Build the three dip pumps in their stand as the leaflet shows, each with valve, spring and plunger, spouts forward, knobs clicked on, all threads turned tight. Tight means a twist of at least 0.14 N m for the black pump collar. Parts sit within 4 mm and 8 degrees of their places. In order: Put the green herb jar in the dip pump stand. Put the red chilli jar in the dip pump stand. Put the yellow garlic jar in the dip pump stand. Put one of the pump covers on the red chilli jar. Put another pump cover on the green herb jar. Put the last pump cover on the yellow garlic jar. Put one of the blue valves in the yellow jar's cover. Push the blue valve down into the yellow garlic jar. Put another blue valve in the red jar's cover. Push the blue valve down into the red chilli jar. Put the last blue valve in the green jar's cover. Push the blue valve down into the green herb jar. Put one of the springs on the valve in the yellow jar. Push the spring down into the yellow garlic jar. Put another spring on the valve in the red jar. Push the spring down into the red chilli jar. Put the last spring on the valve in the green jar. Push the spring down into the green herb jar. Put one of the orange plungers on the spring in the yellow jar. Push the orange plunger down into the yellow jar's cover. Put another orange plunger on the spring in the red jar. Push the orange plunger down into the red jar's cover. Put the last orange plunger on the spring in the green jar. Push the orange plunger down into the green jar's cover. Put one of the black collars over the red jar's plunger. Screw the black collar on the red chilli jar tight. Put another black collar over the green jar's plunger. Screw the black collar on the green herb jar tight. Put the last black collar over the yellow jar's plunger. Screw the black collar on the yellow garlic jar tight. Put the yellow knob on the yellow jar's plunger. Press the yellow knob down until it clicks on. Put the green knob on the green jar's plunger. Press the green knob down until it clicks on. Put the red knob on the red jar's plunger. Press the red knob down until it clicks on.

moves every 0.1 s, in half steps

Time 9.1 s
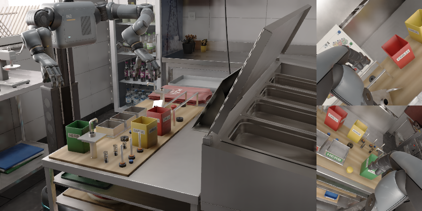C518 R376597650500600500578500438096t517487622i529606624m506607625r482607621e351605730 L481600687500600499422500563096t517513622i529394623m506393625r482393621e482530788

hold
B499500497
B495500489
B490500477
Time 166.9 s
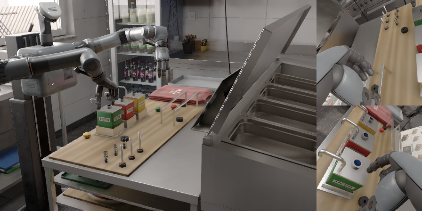C518 R441619622494600493563509577049t517504623i528595625m506544574r487540566e342574598 L500602700499600500486500599036t517479624i526427624m506427624r487460567e450565797

R557522426504510495500t500512500i499489500
R557536426506510494500t500514500i499488500
R553548428506512494500t500511500i499488500e544524505
R551554432506512494500t500506500i499489500
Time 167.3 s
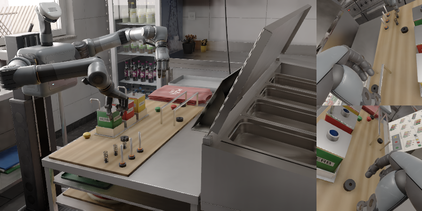C518 R453627607497600498569503572028t517518623i527581625m506544574r487540566e351580599 L500602700499600500486500599036t517479624i526427624m506427624r487460567e450565797

R549558437503510494500i499488500
R541560447501508495500i499495500
R523554468501506497500t500501500i499495500
R507544489t500502500i500497500
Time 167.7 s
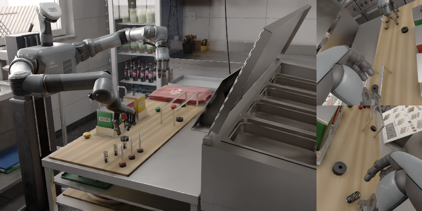C518 R461639597499600501573500569023t517519624i526572625m506544574r487540566e360587601 L500602700499600500486500599036t517479624i526427624m506427624r487460567e450565797

R500524500499500498500t500504500
Rt500502500i500497500
Rt500505500i499494499m500500498r500500498
Rt500501500i500499500m500500501r500500501
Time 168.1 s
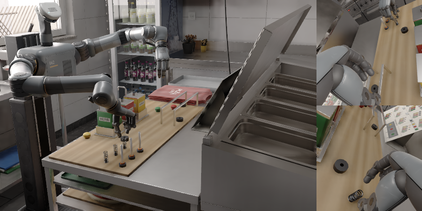C518 R461641598500600500573500569016t517522624i525567625m506544574r487540566e360588601 L500602700499600500486500599036t517479624i526427624m506427624r487460567e450565797

R502502499t500501500i500502500m500500501r500500501
R502512499
R499524498
R499530498
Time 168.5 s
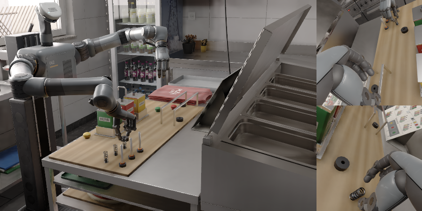C518 R461644597500600500573500569018t517523624i526570625m506544575r487540567e360589601 L500602700499600500486500599036t517479624i526427624m506427624r487460567e450565797

R500530500
R501526502
R500518500
hold
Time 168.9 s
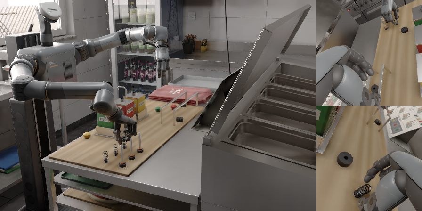C518 R461649597500600500573500569018t517523624i526570625m506544575r487540567e361592602 L500602700499600500486500599036t517479624i526427624m506427624r487460567e450565797

hold
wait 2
Rt500503500i500497500
Rt500505500i500495500
hold
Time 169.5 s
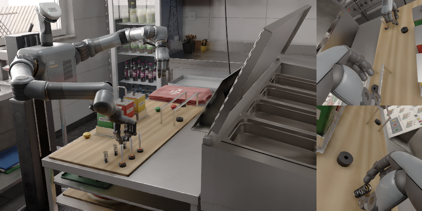C518 R461649597500600500573500569013t517526624i525567625m506544575r487540567e361592602 L500602700499600500486500599036t517479624i526427624m506427624r487460567e450565797

Rt500504500i500495500
Rt500504500i500495500
Rt500504500i500495500
Rt500504500i500495500
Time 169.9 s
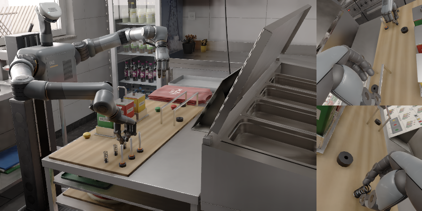C518 R461649597500600500573500569006t517530624i525562625m506544575r487540567e361592602 L500602700499600500486500599036t517479624i526427624m506427624r487460567e450565797

Rt500504500i500494500
Rt500501500i500498500
Rt501505499i500495498m500500499r500500499
Rt501510497i499491496m500500497r500500497
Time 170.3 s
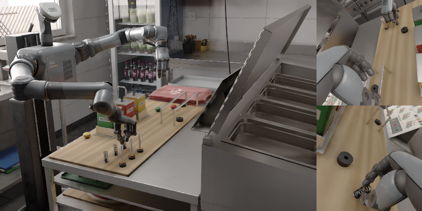C518 R461649597500600500573500569004t517531624i525560625m506544575r487540567e361592602 L500602700499600500486500599036t517479624i526427624m506427624r487460567e450565797

Rt501512496i499489495
Rt502511496i499490496m500500497r500500497
Rt503512497i499489496m500500497r500500497
Rm500500497r500500497
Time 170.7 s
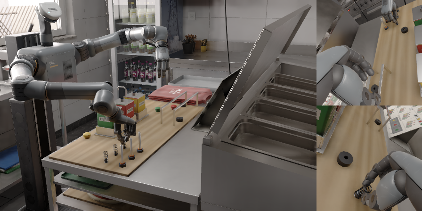C518 R461649597500600500573500569002t515533623i525559624m506544570r487540563e361592602 L500602700499600500486500599036t517479624i526427624m506427624r487460567e450565797

Rm500500497r500500497
hold
R500498500t504511497i499488496m500500497r500500497 L502500503
R500486500 L507500517
R499472503 L516498537
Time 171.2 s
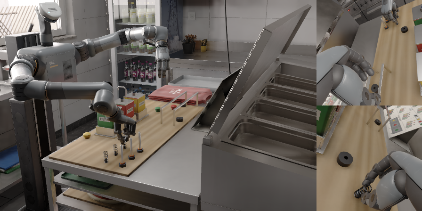C518 R461648597500600500573500569002t515533623i525559625m506544567r487540559e361591602 L501602701499600500486499599036t517479624i526427624m506427624r487460567e450566797

R502454515m500500497r500501498e494476497 L528498560
R504442530498500501500e495468496 L536498574
R508444558499500503500e501470497 L532498567499500498500
R512450581501500506500t504511497m500501499r500502499 L522500547
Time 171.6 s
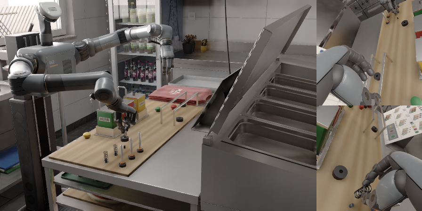C518 R462637604499600500573501569002t515533623i525559625m506544564r487541557e360586601 L507601714500600500486500599036t517479624i526427624m506427624r487460567e447566803

R515452591500500507500 L511500524500500500500
R516454592500500507500
R514454593501500506500 L500500500
R514452593500500504500
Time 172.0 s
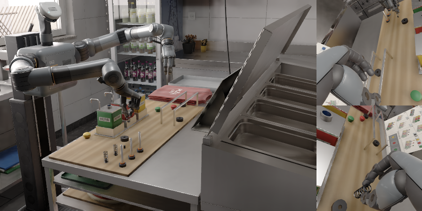C518 R465627624494600499573505568002t516533623i525559625m506545563r486543556e363582602 L509601718500600500486500599036t517479624i526427624m506427624r487460567e446566804

R513452592500500504500e530474513
R514454593501500506500
R514454593501500506500
R515456595501500506500
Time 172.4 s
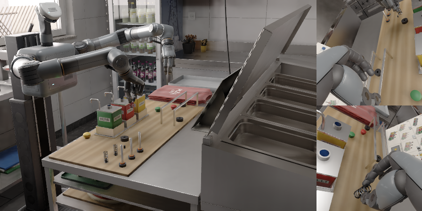C518 R468617644490599499573508568002t516533623i525559625m506545563r486543556e371577606 L509601718500600500486500599036t517479624i526427624m506427624r487460567e446566804

R515464595500500504500
R515470598500500504500
R514480600500500507500e548482535
R517488601500500507500e552478542
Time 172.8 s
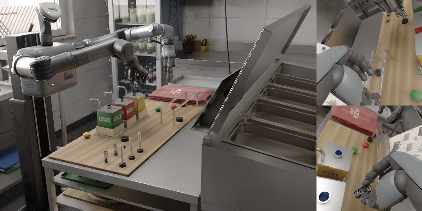C518 R471610665485599499572512568002t516533623i525559625m506545563r486543556e381573612 L509601717500600500486500599036t517479624i526427624m506427624r487460567e446566804

R518492603500500504500
R515494602500500504500
R515494598500500504500
R512500590500500504500
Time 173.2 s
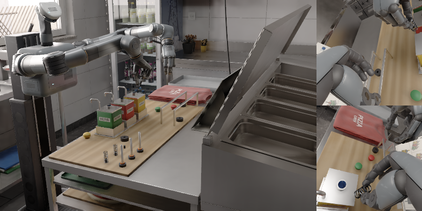C518 R475609687481598498572515568002t516533623i525559625m506545563r486543556e392571623 L509601718500600500486500599036t517479624i526427624m506427624r487460567e446566804

R508516558
R502528524
R499522503
R499508498t505511497
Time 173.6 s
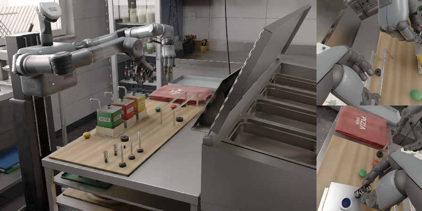C518 R476613695480598498572516568002t516533623i525559625m506545563r486543556e396573627 L509601718500600500486500599036t517479624i526427624m506427624r487460567e446566804

hold
hold
hold
hold
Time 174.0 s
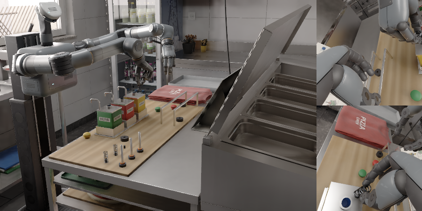C518 R476613695480598499572515568003t517532623i525559625m506545563r486543556e396573627 L509601718500600500486500599036t517479624i526427624m506427624r487460567e446566804

R501500497
hold
R499500498
hold
hold
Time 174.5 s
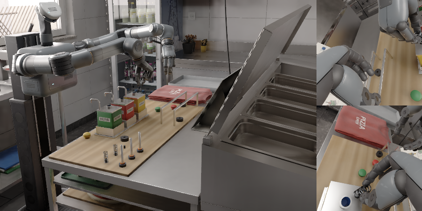C518 R476613695480598499572515568003t518532623i525559625m506545563r486543556e396573627 L509601718500600500486500599036t517479624i526427624m506427624r487460567e446566804

hold
R497498499
R493500500499500503500
R489500497
R487500498
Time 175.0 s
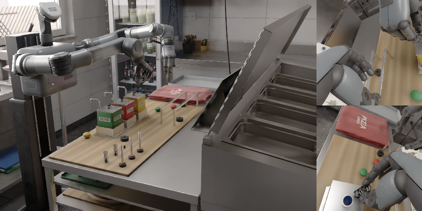C518 R474613694479598498572517568003t518532623i525559625m506545563r486543556e395573626 L509601718500600500486500599036t517479624i526427624m506427624r487460567e446566804

R489502497
R489502497501500502500
R489502497t502512497
R489500497499500503500
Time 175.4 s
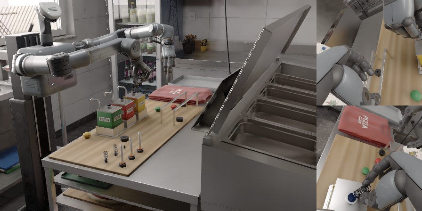C518 R472614694478598499571517568003t517532624i525559625m506545563r486543556e394573625 L509601718500600500486500599036t517479624i526427624m506427624r487460567e446566804

R489500497e495490496
R487500498
R490502499501498502500
R495506499
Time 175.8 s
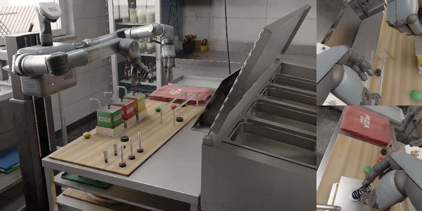C518 R470614693477597498571518568003t516533624i525559625m506545563r486543556e393572623 L509601718500600500486500599036t517479624i526427624m506427624r487460567e446566804

R497508499
R500508500
R502504499
R503502501
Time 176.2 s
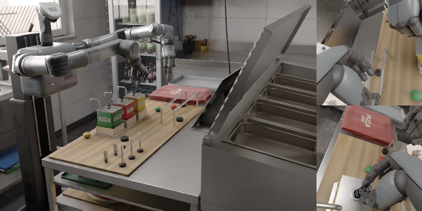C518 R469616693477597499571518569003t516533624i525559625m506545563r486543556e393573623 L509601718500600500486500599036t517479624i526427624m506427624r487460567e446566804

R503502501
R503502501
R502502499
R500502500500500496500
